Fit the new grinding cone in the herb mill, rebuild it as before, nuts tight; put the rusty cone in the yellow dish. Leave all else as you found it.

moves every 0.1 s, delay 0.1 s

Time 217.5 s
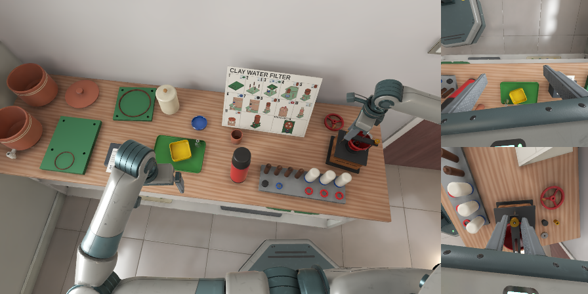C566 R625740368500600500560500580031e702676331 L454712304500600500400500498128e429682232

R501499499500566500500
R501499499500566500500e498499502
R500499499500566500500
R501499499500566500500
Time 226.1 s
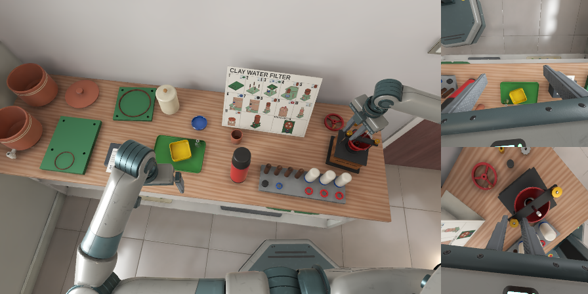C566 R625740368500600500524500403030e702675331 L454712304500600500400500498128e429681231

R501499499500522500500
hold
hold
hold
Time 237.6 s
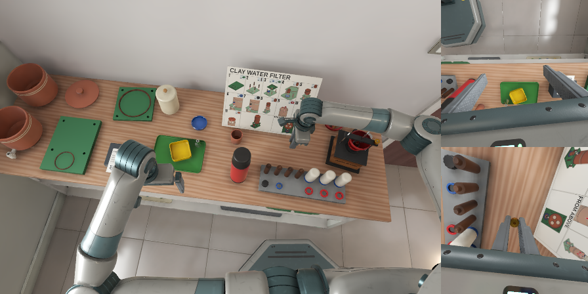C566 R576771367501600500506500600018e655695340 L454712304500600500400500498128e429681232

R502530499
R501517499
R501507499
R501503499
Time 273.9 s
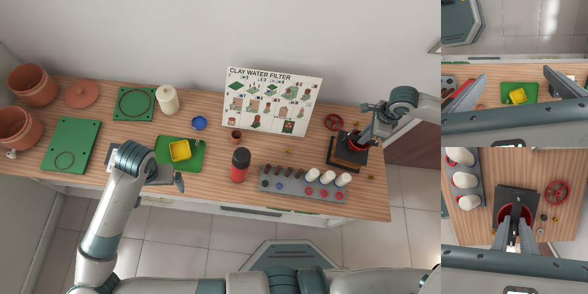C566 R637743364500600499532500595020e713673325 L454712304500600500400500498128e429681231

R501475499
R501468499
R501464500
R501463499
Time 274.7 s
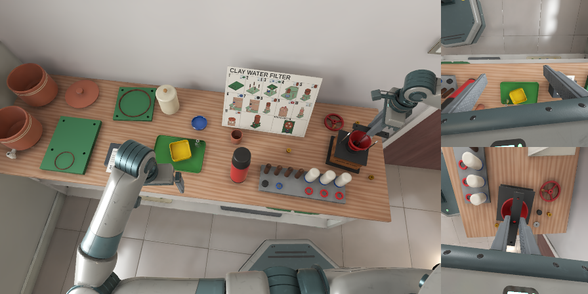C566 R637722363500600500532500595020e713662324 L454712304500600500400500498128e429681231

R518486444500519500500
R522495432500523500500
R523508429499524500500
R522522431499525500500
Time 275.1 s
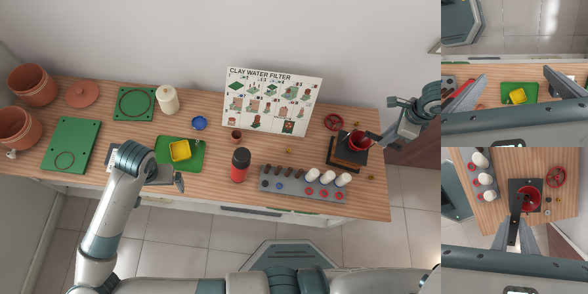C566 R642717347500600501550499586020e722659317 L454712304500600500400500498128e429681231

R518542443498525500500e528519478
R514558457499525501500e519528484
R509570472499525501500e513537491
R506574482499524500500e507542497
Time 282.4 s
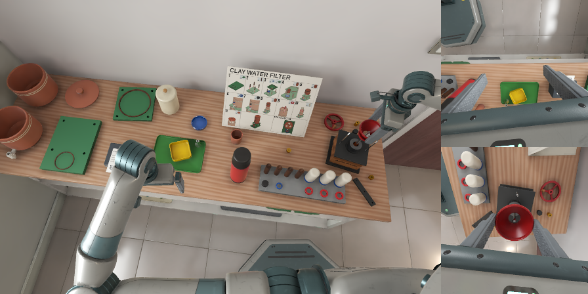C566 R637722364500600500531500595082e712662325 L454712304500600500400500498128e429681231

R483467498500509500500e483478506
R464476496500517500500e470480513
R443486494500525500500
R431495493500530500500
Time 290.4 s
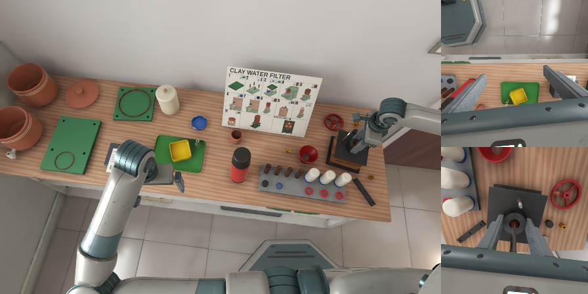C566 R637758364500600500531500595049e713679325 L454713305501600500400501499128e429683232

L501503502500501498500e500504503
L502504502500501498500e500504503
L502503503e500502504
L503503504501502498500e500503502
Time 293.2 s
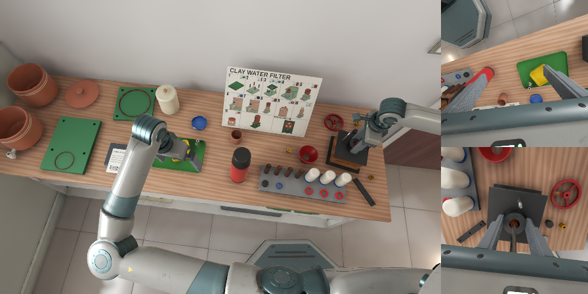C566 R637758364500600500531500595049e713679325 L468724332517599502406515530128e433692257

L513496515501505500500e505493521
L512495515500505500500e505493520
L512495514500505501500e505491520
L511494514500505501500e505490519
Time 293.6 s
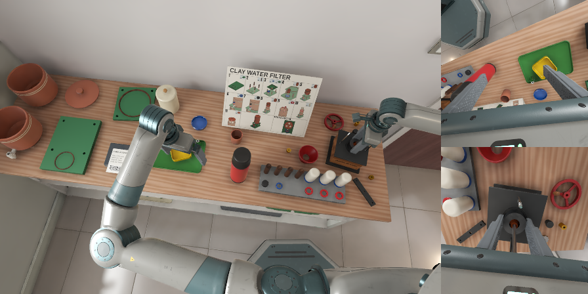C566 R637758364500600500531500595049e713679325 L472723337517599501408515535128e434690262

L510493513500504502500e505490518
L509492513500504502500e505489517
L509493512500504502500e505486517
L508492511500504502500e505485516
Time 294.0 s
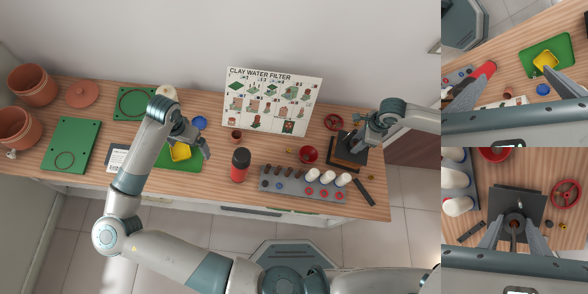C566 R637758364500600500531500595049e713679325 L475721343515599500410514541128e436684270

L506491510501503502500e505485515
L505490510501503503500e505485514
L504490509501502503500e505486513
L503490509500502503500e505486513
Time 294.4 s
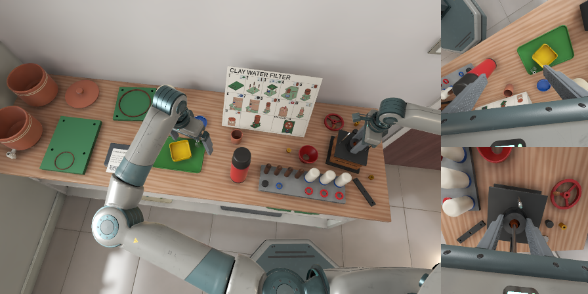C566 R637758364500600500531500595049e713679325 L477719346512599499411511545128e437680273

L502490508500502503500e504486511
Re499500501 L501490507500502503500e504485510
L501490506501501503500e504485508
L501490505501501503500e504485507
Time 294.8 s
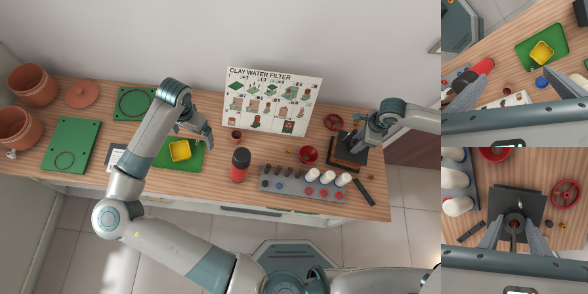C566 R637758364500600500531500595049e713679325 L477715350508600499412508547128e438673277

L500490505501501503500e504486507
L499491504500501503500e504486506
L499491504500501503500e504487506
L498491503e504488506
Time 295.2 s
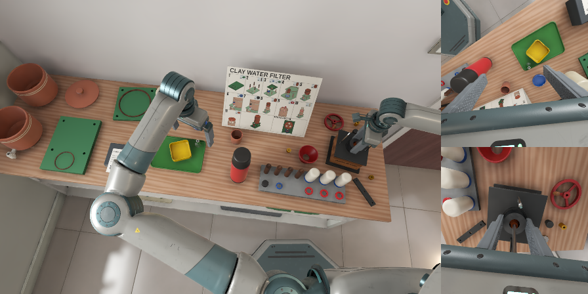C566 R637758364500600500531500595049e713679325 L477712352505600499412504548128e439668279

L498492503501500502500e503489504
L498493502501500502500e503490504
L499493501500500502500
L499494501500500502500
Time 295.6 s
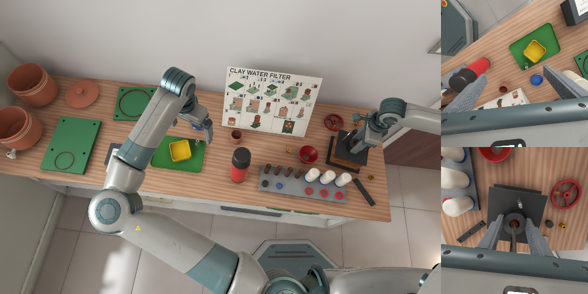C566 R637758364500600500531500595049e713679325 L476710353502600500413502548128e440665279

L500495501
L500496500e502495503
L500496500500500501500e502495503
L500497499e501496501
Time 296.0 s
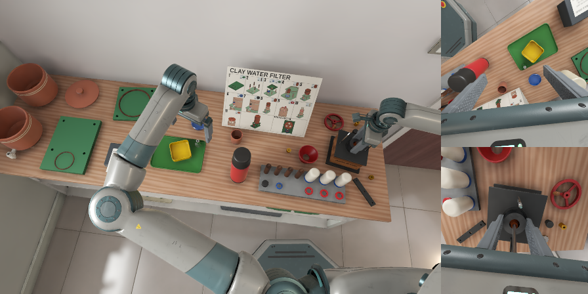C566 R637758364500600500531500595049e713679325 L476709354501600500412501548128e440663280

hold
hold
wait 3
L502497498
hold
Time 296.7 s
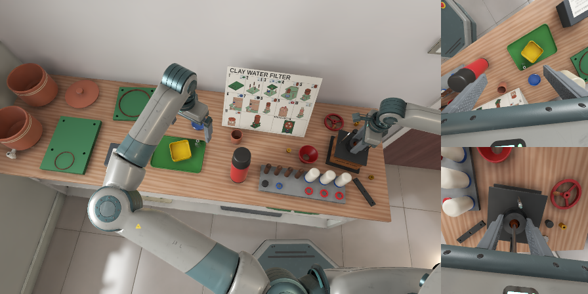C566 R637758364500600500531500595049e713679325 L475708354500600500412500548128e440663280

hold
hold
R501491499 L510499499500502500460
R500482499 L522499500500505500460
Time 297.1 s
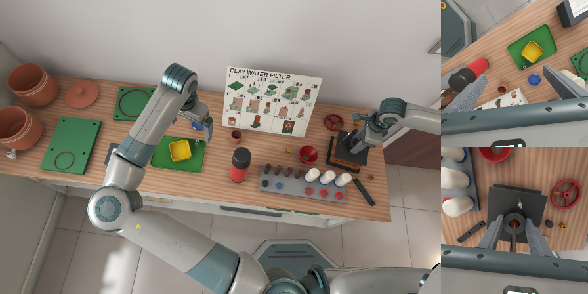C566 R637758364500600500531500595049e713679325 L476708354500600500413500548127e441663280

R500470500 L543499501501510500460
R501462499 L560498502501514500460
R501458499 L575498502500517500460e525491538
R501458499 L582498502500519500472
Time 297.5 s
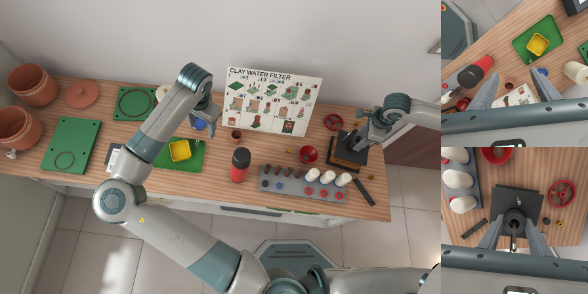C566 R637748364500600500531500595049e713673325 L491708355500600500419500559046e446661289

R501458499 L585499503500519500500
R501459499e497477500 L586499503500519500500
R500458499 L586499503500519499500
R500458499 L586499502500520499500e551491547
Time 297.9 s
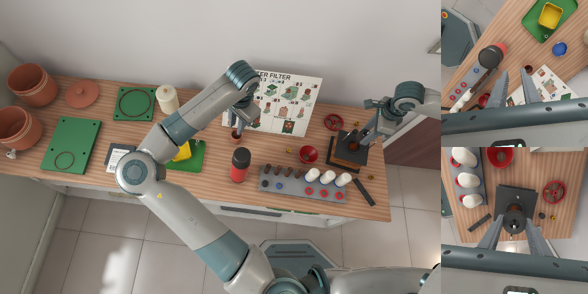C566 R637734364500600500531500595049e713665325 L522708357499600500436500577027e460658306

R500458499 L585499502500520499500
R502460496500501500500 L586499502500520500500
R511467483500507500500 L586499502500519499500
R522476466500514500500 L586499503500519499500e570496538
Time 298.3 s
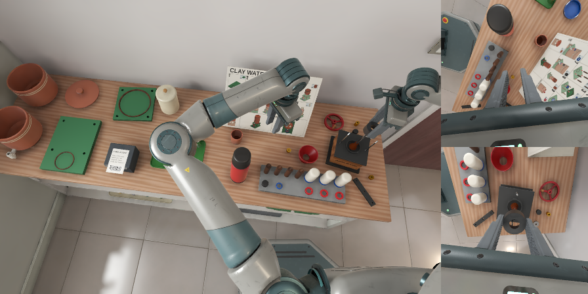C566 R637721364500600500532500595049e713660324 L548708358499600500454500589027e475655318

R533486449500520500500 L585499503500519499500e570495532
R540492437500523500500 L585498502501520500500
R543496432500525500500e549498454 L585499502501520499500
R544498431499526500500e547500450 L585499503501519499500
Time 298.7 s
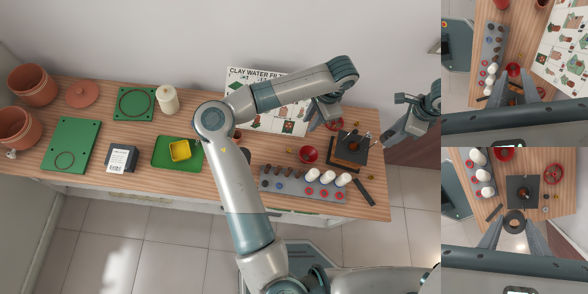C566 R648715349500600501551500586049e725656314 L579708360499600499477501597027e501653331

R541499435499525500500e544503449 L584500503501519499500
R537500440499522500500e538506451 L583500503501519499500
R528501454499517500500e528507461 L583501503501519499500
R518501468499512500500e518505473 L580506504501519499500
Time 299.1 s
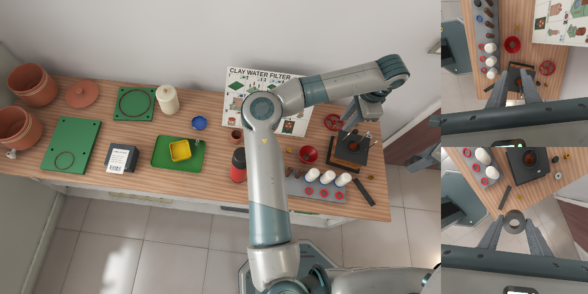C566 R664715324500600501576500565049e744658292 L614708362499600499504501600027e537653337

R509501483e508503486 L565524503501519499500
L545541503501517499500
L523545502501513499500
L508535501501509499500
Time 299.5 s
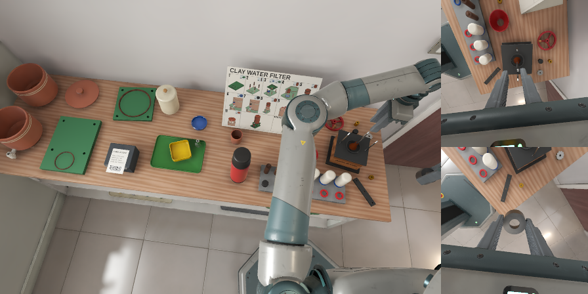C566 R668716318500600500581500559049e747658288 L635715363499600499524501597027e555657336

L501519500
hold
hold
L499499499
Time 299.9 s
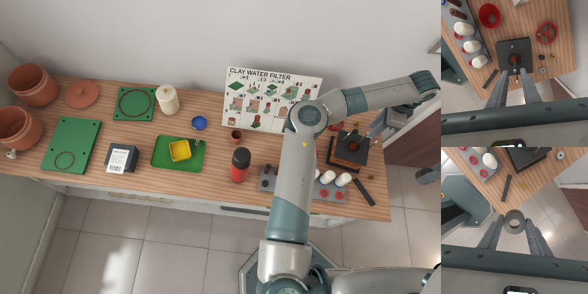C566 R668716318500600500581500559049e747658288 L638725363500600500532500595027e557663337

hold
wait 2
R498498499 L498499499
R497497499 L497499499
hold
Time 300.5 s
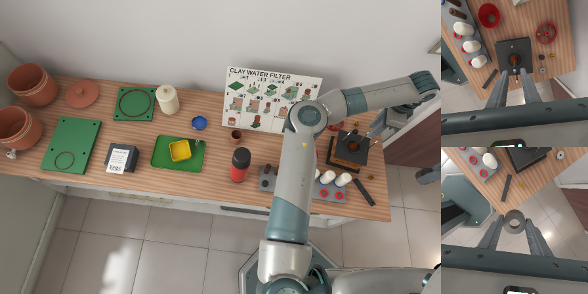C566 R668716318500600500581500559049e747658288 L638725363500600500531500595027e556663337

L497499499
R498498498
hold
hold
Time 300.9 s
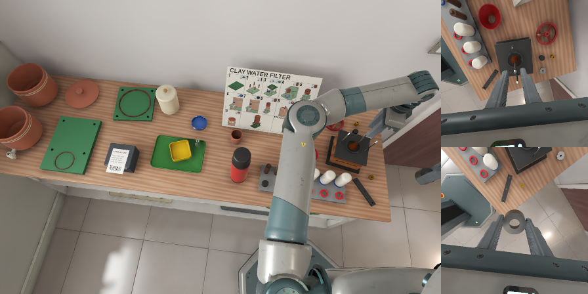C566 R668716318500600500581500559049e747658289 L637725363500600500531500595027e556663337

L499505499
L499514499
L499527499e501514501
L499538499
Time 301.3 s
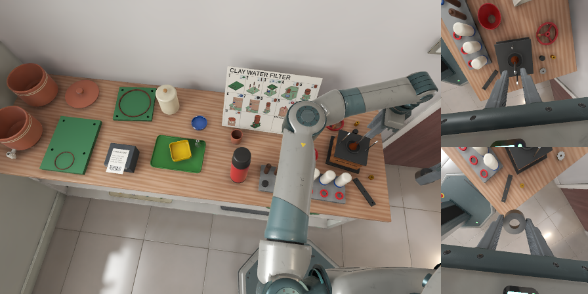C566 R668716318500600500581500559049e746658289 L637728363500600500531500595027e556666337

L499545499
L500547498
L500544498
L500538498
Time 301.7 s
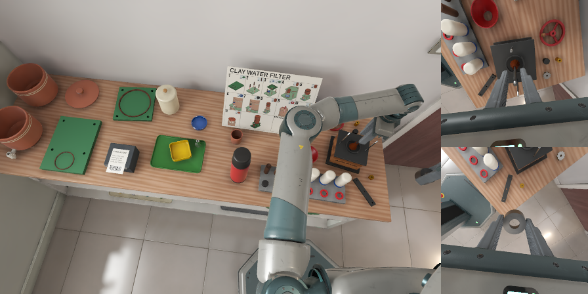C566 R668716318500600500581500559049e746658289 L637744363500600500531500595027e556676338

L499527499
L499517499
hold
L499502499
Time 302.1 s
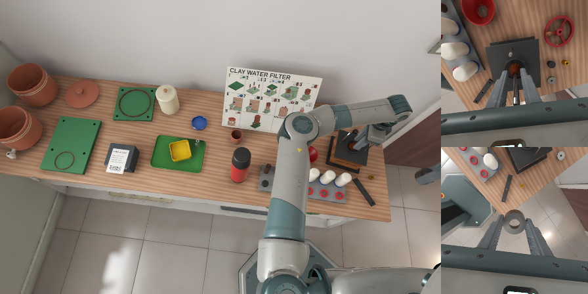C566 R668716318500600500581500559049e746658289 L637754363500600500531500595027e556681337

hold
L499499499500500500473
hold
hold
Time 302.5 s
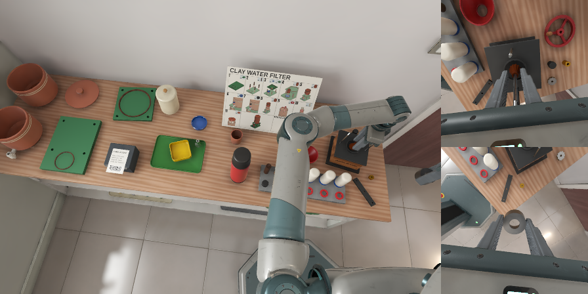C566 R668716318500600500581500559049e746658289 L637754363500600500531500595023e556681337

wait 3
L499498498
L499496498
L499495498
hold
L499494498
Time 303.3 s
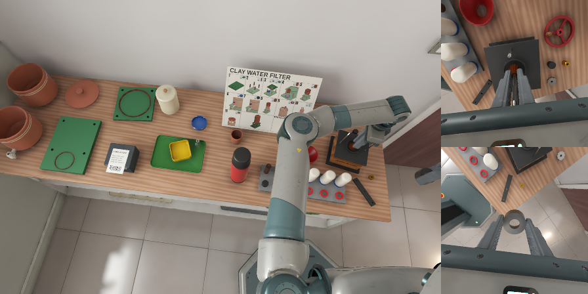C566 R668716318500600500581500559049e746658289 L637754364500600500531500595014e556681337

hold
hold
hold
L499495498500477500500e502496499
L499494498500453500500e503496500
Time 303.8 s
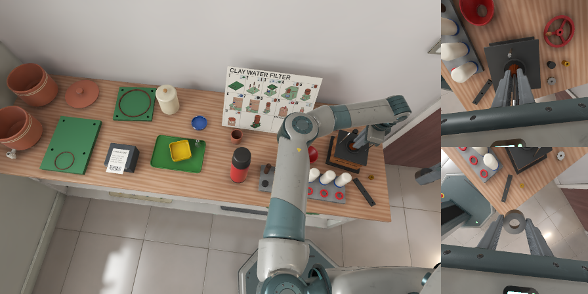C566 R668716318500600500581500559049e746658289 L637754363500600500530500595014e556680338

L499493498500436500500e503496499
L498493498500432500500e504498500
L498493498499432500500e504499500
L498495497499432500500e503501499
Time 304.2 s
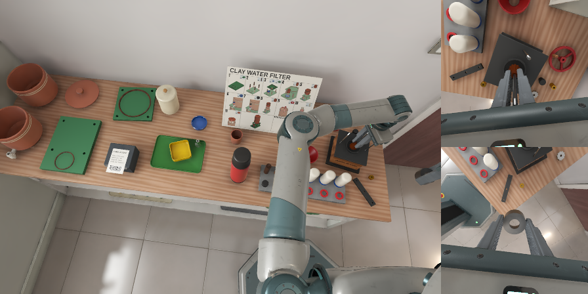C566 R668716318500600500581500559049e747657289 L637753364500600501467499594014e556679338

R499497499 L499495497499431500500e502502499
L499495497500431500500e502500499
L499495497500431500500e502501499
L499495497499432500500e502501499
